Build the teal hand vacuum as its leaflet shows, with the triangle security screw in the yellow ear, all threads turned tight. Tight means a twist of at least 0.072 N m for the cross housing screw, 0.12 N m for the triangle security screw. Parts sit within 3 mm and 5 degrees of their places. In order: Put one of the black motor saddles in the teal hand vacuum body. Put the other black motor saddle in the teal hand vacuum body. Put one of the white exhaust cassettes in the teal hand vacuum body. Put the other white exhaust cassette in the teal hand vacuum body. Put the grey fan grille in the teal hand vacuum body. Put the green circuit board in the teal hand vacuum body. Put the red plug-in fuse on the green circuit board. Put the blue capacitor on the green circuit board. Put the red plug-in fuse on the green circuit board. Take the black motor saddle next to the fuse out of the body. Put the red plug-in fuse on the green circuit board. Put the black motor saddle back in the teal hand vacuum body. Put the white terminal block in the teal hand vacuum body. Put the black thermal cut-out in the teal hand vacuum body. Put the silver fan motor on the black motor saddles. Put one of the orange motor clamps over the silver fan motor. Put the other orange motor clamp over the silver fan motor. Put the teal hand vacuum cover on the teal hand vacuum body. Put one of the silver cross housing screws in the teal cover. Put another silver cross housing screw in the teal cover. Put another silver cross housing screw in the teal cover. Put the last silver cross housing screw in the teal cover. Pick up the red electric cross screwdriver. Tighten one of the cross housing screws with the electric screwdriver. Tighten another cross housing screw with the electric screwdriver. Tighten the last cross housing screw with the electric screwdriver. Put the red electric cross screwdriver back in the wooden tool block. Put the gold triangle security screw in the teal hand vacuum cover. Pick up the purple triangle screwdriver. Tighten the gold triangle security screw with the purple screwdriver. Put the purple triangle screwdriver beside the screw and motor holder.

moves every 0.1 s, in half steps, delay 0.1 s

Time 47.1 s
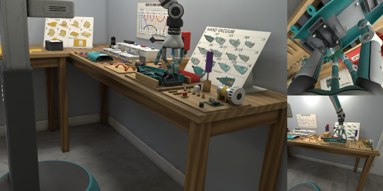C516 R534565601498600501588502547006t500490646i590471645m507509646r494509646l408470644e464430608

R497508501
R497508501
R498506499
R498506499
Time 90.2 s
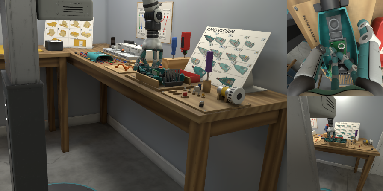C516 R511570615499599489582494443009t500488645i589471645m506509645r492512647l411471645e476416597

R498506499
R499504497
hold
R499500497
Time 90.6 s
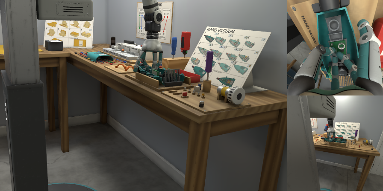C516 R511572615499599489582494443009t500488645i589471645m506509645r492512647l411471645e476416597

Rt499518488
Rt499518488m487495493
Rt499518488
Rt499514492m490496495r515481484
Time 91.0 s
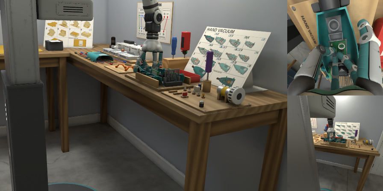C516 R511572615499599489582494443009t500488645i589471645m506509645r492512647l411471645e476417597

Rt500505498m497499499r505493496
Rt500499500m500501500r500501500
Rm500501500
Rt500499499m500501499r500500499
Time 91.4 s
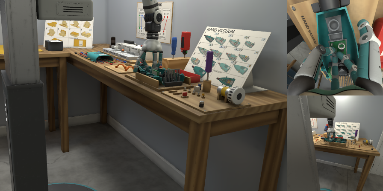C516 R511572615499599489582494443012t500486646i589471645m507509646r490514648l411471645e476417597

Rr500500499
Rt500497500m502503500r499501499
Rt500497500m502503500r499502499
hold
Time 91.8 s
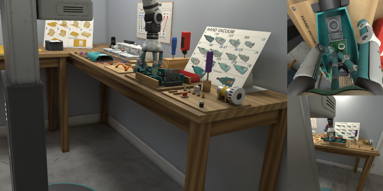C516 R511572615499599489582494443016t500484646i589471645m508511645r490515647l411471645e476417597

Rt500499500i508498496m502503501l492497496
R499494497i513496492l485495491
R499478497502498501500t500499501i516495489m502502501l482494489
R501458491i515495489r500499500l486496490
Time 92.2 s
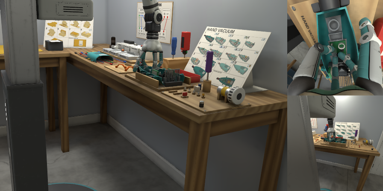C516 R511571615499599489582494443020t500482646i597468641m510514646r489516647l402468640e476415596

R510448473502492501500l490497492
R519446450502486501500i506498495l495498495
R528454423502480501500i505498496l498499498
R537464405503476502500m500501500
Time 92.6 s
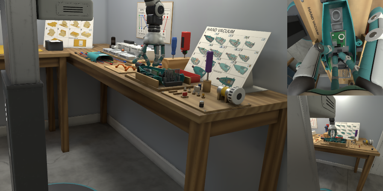C516 R514560608499600490587496450021t500481647i609465632m511515646r489515647l392465634e473407587

R542476394503472502500l497499498
R543486388503468502500
R544492386503466502500l496499497
R545498385504464500500l496499496
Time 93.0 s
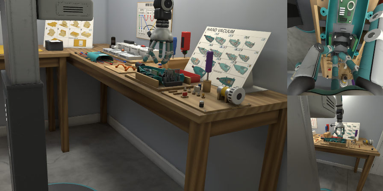C516 R523556585499600494595499470022t500481647i613463629m511515646r489515646l391464633e477404572

R544502386504464500500
R543506388503466499500l498499498
R543510392503468499500
R540514398502470501500l497499497
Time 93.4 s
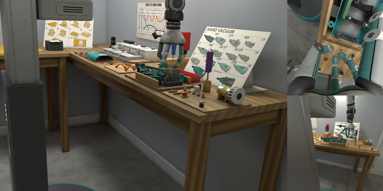C516 R533557560500600498600500496022t500481647i613463629m511515646r489515647l390464632e482407557

R535516409502474501500
R530518420501478498500
R524520435501484498500l497499497
R517520449501488498500
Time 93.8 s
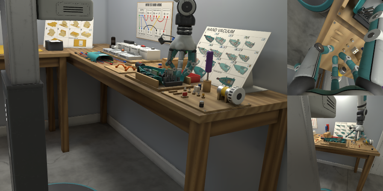C516 R541561541500600500599500514022t500481647i613463629m511515646r489515647l390464632e486413546

R512520465500492500500
R508520479498494499500
R501512491l498500498
R498502499
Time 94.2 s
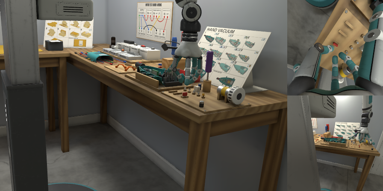C516 R544566534500600500598500520022t500481647i613463629m511515646r489515647l388463630e489417543

R497498501
Rl498499498
hold
hold
R496498502l499500499
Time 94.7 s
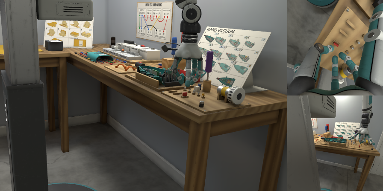C516 R544566534500600500598500520022t500481647i613463629m511515646r489515646l387463629e489417543

hold
hold
R497498501
hold
Rl498499498
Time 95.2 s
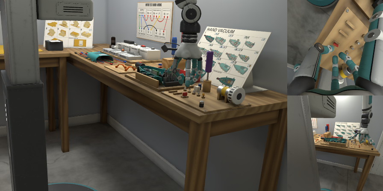C516 R543566535500600500598500520022t500481647i613463629m511515646r489515647l389464631e489417544

R498506499t500496500m502503500r498503500
R498522499t500495500m503504500r497504500
R497534501t500495500r497504500l500500499
R497538501
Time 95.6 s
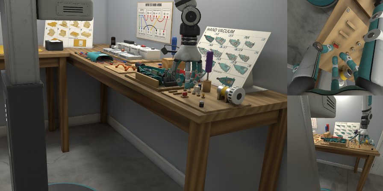C516 R543570535500600500598500520029t500477647i613463629m513518646r487518646l387463629e491420543

R498536499
R498528499
R497516501l499500500
R497506501l500500501
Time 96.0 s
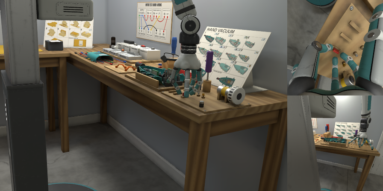C516 R543577535500600500598500520032t500476647i613463629m514519646r486519647l387463629e494425543

Rl500500501
R498498499502500501500
hold
hold
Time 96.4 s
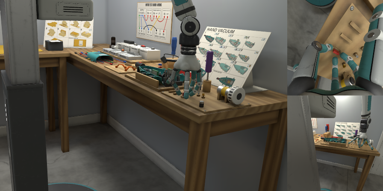C516 R543577535500600500598500520032t500476647i613463629m514519646r486519647l388464630e494426542

R497498501
Rt500503500m499498500r502497500
Rt500505500m498496500r503496500
Rt500505500
Rt500505500m497496500r503496500
Rt500504500m497496500r503496500
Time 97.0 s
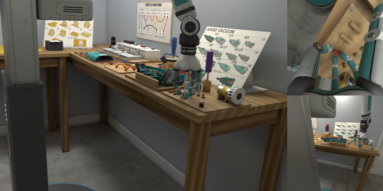C516 R543577535500600500598500520024t500481647i613463629m512516646r488516647l388464630e494426542

Rt500503499m498498499r502498499
Rt500512493i498501502m493491494r507491494l501500501
Rt500521486i495502505m489484488r511485488l504501504
Rt500521486i493503506m489483488r511485489l507502506
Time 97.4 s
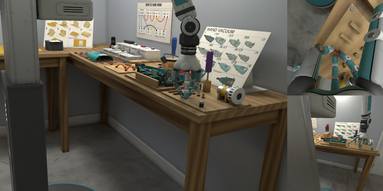C516 R543577535500600500598500520014t500485645i612463630m509515646r493510644l389464631e494426542

Rt500520487i493502506m488480486l507502506
Rt500514491i494502505m490482488r505497497l506502505
Ri494502505l506502505
Ri494502505
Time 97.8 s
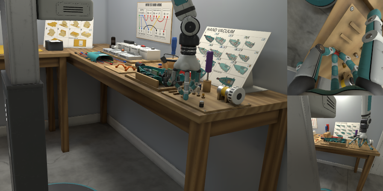C516 R543577535500600500598500520010t500487644i605466636m510515646r495506642l396466637e494426542

R498488499i496501503m490481488
R498470499
R495450504m490481487r506498497
R488438516500502500500
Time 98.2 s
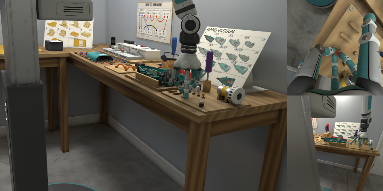C516 R543573535500600500598500520010t500487644i600467640m510515646r495506642l399467639e491421543

R479434534
R467434553
R456440572m490480486r506499497l501500501
R450450584500502500500t500517489m488478484r507497496
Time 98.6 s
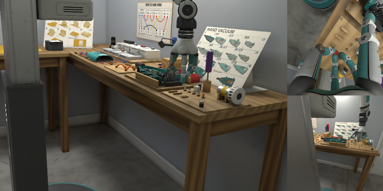C516 R538559543500600500598500519010t500487644i600467640m511515646r495506642l399467639e483408550

R448460592t501519487m487476482r509495494
R447468597t501521485m484475479r509493493
R446478598t501521485
R448486600502502501500t501521485m483475479r508494494
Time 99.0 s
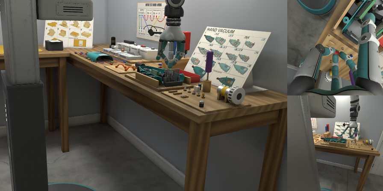C516 R527551564501600500598500518010t500487644i600467640m512514646r497506641l402468641e474400561

R451496602t501521485
R458504603t501521486m482475478r507495495
R462516599502502501500
R468528593
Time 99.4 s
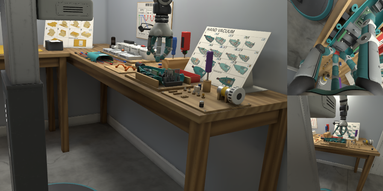C516 R517551587500600500599500517010t500488644i600467640m512514646r497506641l402468641e471399574

R478536581t501520486m482474477
R487540567t501520485
R496542552t501520485m481473476r507496495
R502542539t501518488i499500500m482475478r506498497l499500499
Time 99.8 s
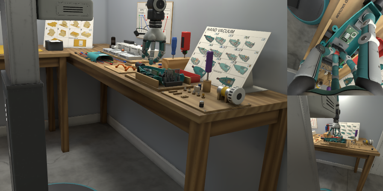C516 R513559604500600500599500516010t500488644i600467640m512514646r497506641l402468641e474406585

R505536526t501515490m483476479r505500498
R506528518t501512492m485477481r503502500
R504518509500502500500t501512492i497501502
Rt501513492i495502503
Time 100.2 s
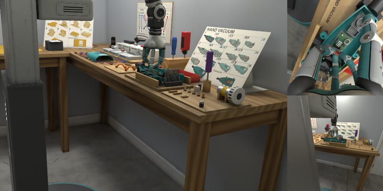C516 R514567610500600500599500516011t500487644i599468640m511515646r496507642l405469643e477412589

Rt501514492
Rt501514492
Rt501514491i498501501
Rt501515491i498501501
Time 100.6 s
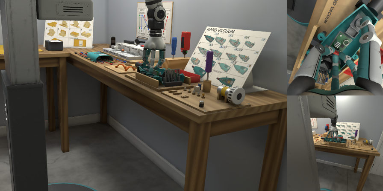C516 R514568610500600500599500515011t500486645i594469643m510514645r496508642l405469643e477412589

Rt502515491i497501501r503501500
R500498496t502515491
R501498494t502515491i497501501
Rt502515491
